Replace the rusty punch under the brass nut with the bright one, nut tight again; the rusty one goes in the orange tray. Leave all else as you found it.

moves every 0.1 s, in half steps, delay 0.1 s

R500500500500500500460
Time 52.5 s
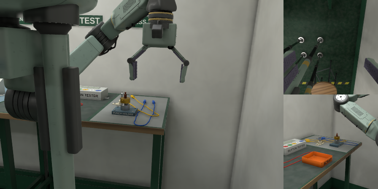C513 R510522396500600500598500483120e460495463

R496502513500504500460
R488506535500510500460
R479512564500518500460e449526532
R472516588500524500460e421526537
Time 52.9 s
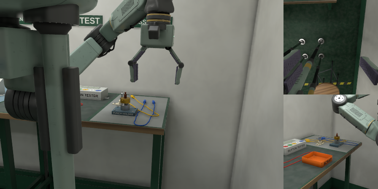C513 R508523401500600500598500478104e459497465

R468518601500528500467e397518533
R468520606500530500500e384508524
R467520608501530501500e380498511
R466520606501530501500e390502504
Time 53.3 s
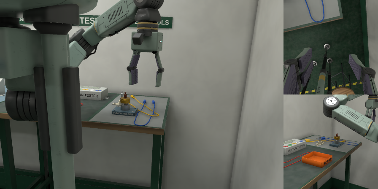C513 R501528424500600499590500456066e433501472

R467518608501530501500e400508499
R466518609500532500500e402502491
R466518606501532499500e414504488
R467518605503530500500e426504486
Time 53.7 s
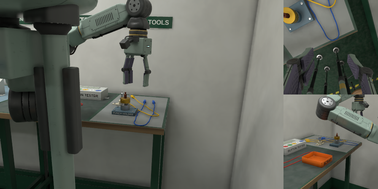C513 R494531444500600499580499440066e417503472

R468522606501530501500e439502485
R468524606501530501500e448508488
R471536598503530500500e459524496
R475552582501528499500e463520495
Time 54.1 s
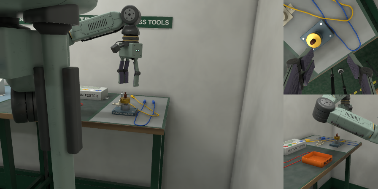C513 R487536466500600499565499424066e403504469

R483560557501524499500e472520497
R490554530503518500500
R500536508503512500500
R501516501
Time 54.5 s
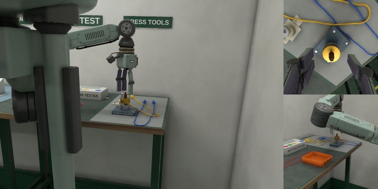C513 R484548476500600500552500414066e397510469

hold
hold
R501502499500502500488
R500516497500510500500
R497530494500520500500
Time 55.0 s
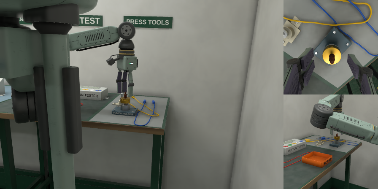C513 R484548476500600500551500414066e397511469

R497538494500524500500
R497532497500520500500
R499520499
R500506500500504500500
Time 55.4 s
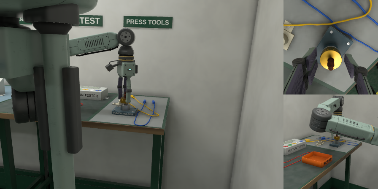C513 R483556475500600500537500407054e396516470

hold
R500500500500500500476
R500500500
hold
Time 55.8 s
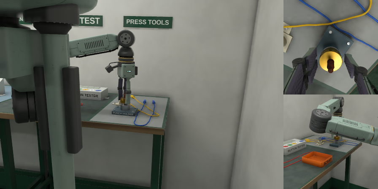C513 R483556475500600500536500407054e396516470

hold
hold
hold
hold
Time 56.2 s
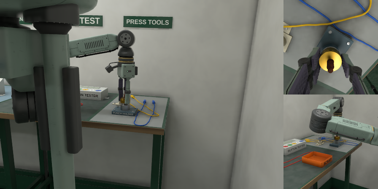C513 R484556475500600500536500407041e396517470

hold
hold
hold
R500500500500476500500
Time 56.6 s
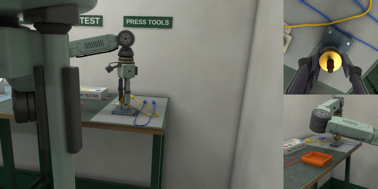C513 R484556475500600500536500407040e396517470

R500500500500450500500
R499500501500420500500
R499500501500402500500
R499500501500390500500e494452480
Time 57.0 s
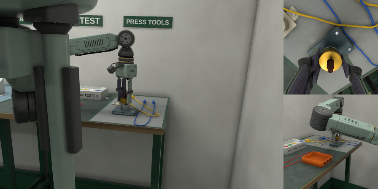C513 R484556475500600500571500430040e395513469

R500500500500390500500
R500500500500388500500
R500500500500386500500e500482492
R500500500500388500500e500496497
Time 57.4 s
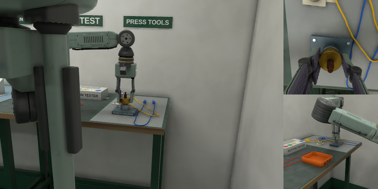C513 R484556475500600500599500512040e394503465

R500500500500386500500e500504503
R500500500500388500500e501508504
R500500500500388500500e499504501
R500500500500388500500e500502500
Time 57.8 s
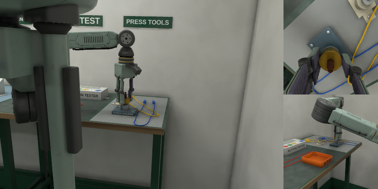C513 R484556475500600500560500580040e394504465

R500500500500386500500e499496499
R500500500500388500500e500500500
R500500500500388500500e499496499
R500500500500388500500e500500500
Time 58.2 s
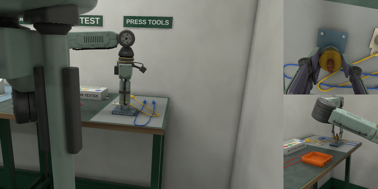C513 R483556475500600500483500599040e394504465

R500500500500388500500e499498499
R500500500500388500500e499510504
R500500500500388500500e499498499
R501500499501388499500e499504501
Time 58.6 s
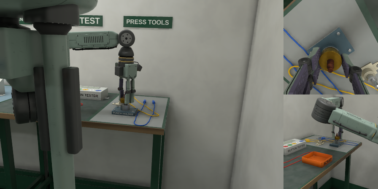C513 R483556475500600500424500565040e394504465

R501500499501384499500e499494496
R501500501500386500500e501502501
R501500501500388500500e500492497
R501500501500388500500e500502503
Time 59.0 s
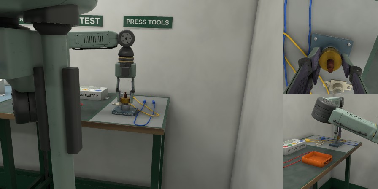C513 R483556475500600500402500480040e394504465

R501500501500386500500e500494497
R501500501500386500500e499504501
R501500501500392500500e500494497
R501500501500416500500
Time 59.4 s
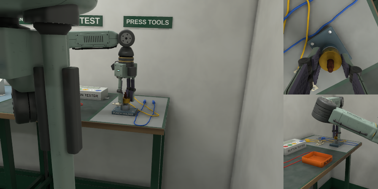C513 R483556475500600500438500421040e394503465

R501500501500448500510
R501500501500492500508
R500500500500532500500
R500500500500570500500e502534516
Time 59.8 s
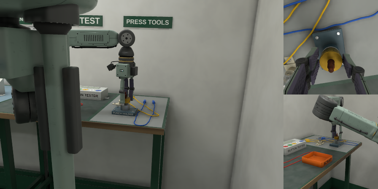C513 R484556475500600500461500408048e394501464

R500500500500596500500
R500500500500606500500
R500500500500610500500
R500500500500608500500
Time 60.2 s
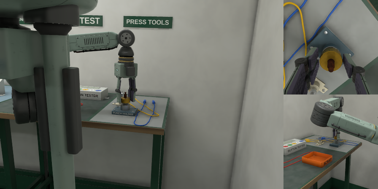C513 R484555475500600500407500462048e395510468

R500500500500608500500e503512506
R500500500500608500500e499502501
R500500500500610500500e497492497
R500502500500606500500
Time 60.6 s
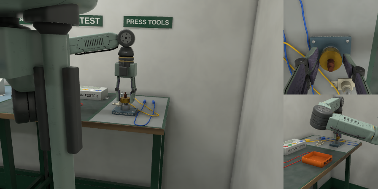C513 R484555475500600500404500528048e395512469

R499500501501608499500e500496497
R500500500501610499500e500502500
R500500500500608500500e499488496
R500500500500610500500
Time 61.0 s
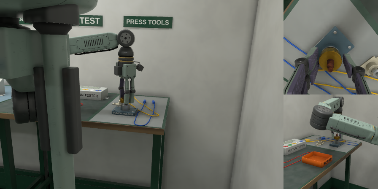C513 R483555475500600500452500588048e395512469

R500500500500608500500e500500500
R500500500500608500500e500500500
R500500500500608500500e501502501
R500500500500608500500e500500500
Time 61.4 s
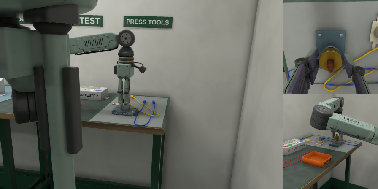C513 R483556475500600500527500596048e395512469

R500500500500610500500e500500500
R500500500500608500500e499490496
R500500500500610500500
R500500500500608500500e500500500
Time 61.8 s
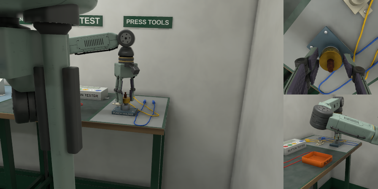C513 R483556475500600500591500541048e395512469

R500500500500610500500e501504501
R500500500500608500500e499496499
R500500500500610500500e500500500
R500500500500610500500e499496499
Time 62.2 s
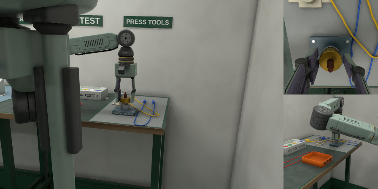C513 R484556475500600500596500473048e395513469

R500500500500600500500e499496499
R500500500500564500500
R500500500500526500500
hold
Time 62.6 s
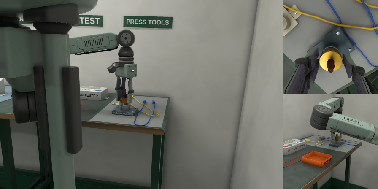C513 R483556475500600500566500425048e395512469

hold
R500500500500488500482
R500500500500472500500
R500500500500440500500
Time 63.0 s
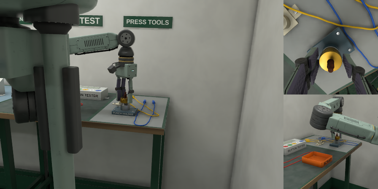C513 R484556475500600500570500428046e395512469

R500500500500410500500
R500500500500396500500e496452479
R500500500500392500500e497468486
R500500500500392500500e499486493
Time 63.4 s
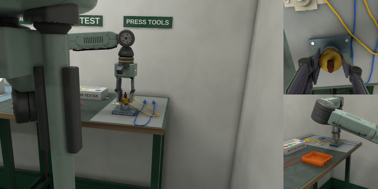C513 R484556475500600500600500493040e394504465

R500500500500392500500e501502501
R500500500500392500500e500500500
R501500499500394500500e501502501
R501500499500392500500e501498499
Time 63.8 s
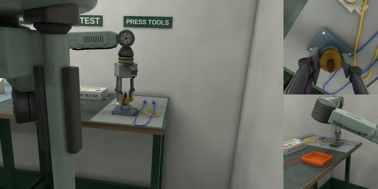C513 R483556475500600500582500557040e394504465

R501500499500394500500e501502501
R501500499500390500500e500498500
R501500499500392500500e501502501
R503500500500392500500e500498500
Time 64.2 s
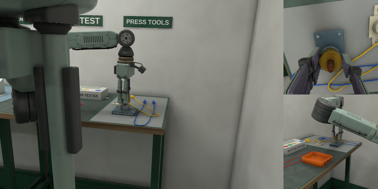C513 R483555475500600500510500599040e394504465

R503500500500392500500e501502501
R501500501500394500500e500498500
R501500501500392500500e499504501
R501500501500394500500e500500500
